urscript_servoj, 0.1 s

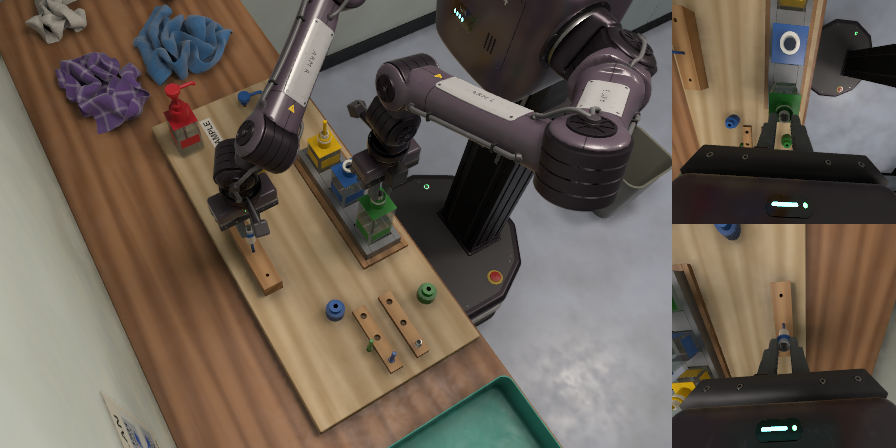R joints 98 -19 -137 35 -63 44 61, 613 33 165, 0 0 -100, 100 1 0, 16. L joints 118 32 -117 124 -67 12 90, 376 107 217, 0 0 -100, -100 0 0, 19. Torso joints 789. Base. Camera 770 558 1168, -26 -40 -88, -86 50 3
servoj([1.7020, -0.3275, -2.3971, 0.6076, -1.0957, 0.7617, 1.0613]) # right
rq_move(218) # right
servoj([2.0521, 0.5541, -2.0451, 2.1701, -1.1738, 0.2170, 1.5672]) # left
rq_move(210) # left
set_torso([0.789])
set_base([0.000, 0.000, 0.0000])

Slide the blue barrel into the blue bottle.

servoj([1.7457, -0.2983, -2.3466, 0.6617, -1.1218, 0.7343, 1.0656]) # right
rq_move(232) # right
servoj([2.0801, 0.5711, -2.0224, 2.1786, -1.1970, 0.2542, 1.5722]) # left
rq_move(201) # left
set_base([0.000, 0.000, -0.0004])
